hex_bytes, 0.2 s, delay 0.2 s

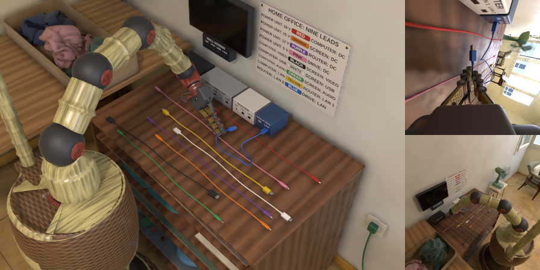R 39 1326 1337, 49 51 -71, 48 -83 -27, 2. Base. Camera 2063, -2 71 70, 100 2 0

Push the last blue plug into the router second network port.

7FB8027FE800800800FFF800800800
